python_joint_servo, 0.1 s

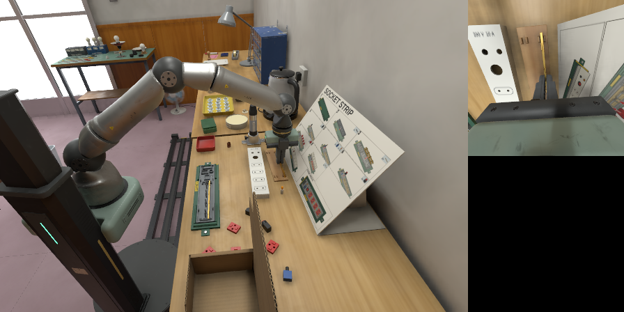R joints 70 50 -6 67 5 64 -88, 233 -623 23, 0 0 -100, 21 -98 0, 3. Torso joints 367. Base. Camera -508 -584 575, 80 15 -58, 14 -99 -6
arm.servo_j([1.213, 0.869, -0.105, 1.171, 0.088, 1.110, -1.532])
arm.gripper.move(0.003)
torso.move(0.367)
base.move(0.000, 0.000, 0.000)

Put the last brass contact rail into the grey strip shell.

arm.servo_j([1.214, 0.839, -0.107, 1.171, 0.084, 1.139, -1.532])
arm.gripper.move(0.000)
